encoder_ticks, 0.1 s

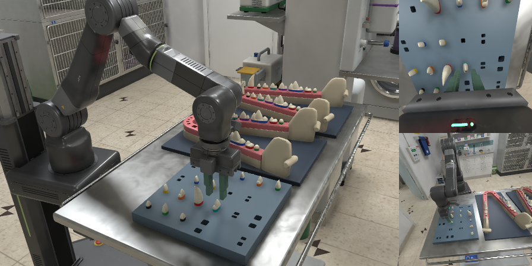R joints 9 46 65 0 69 90, 638 -157 942, 0 0 -100, 99 -16 0, 27. Torso joints 428. Base. Camera 907 -880 1494, -35 82 -45, 93 37 -5
2151,2574,2785,2049,2834,3075,27,428,0,0,2048

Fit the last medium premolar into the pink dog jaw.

2151,2578,2788,2049,2827,3074,27,428,0,0,2048
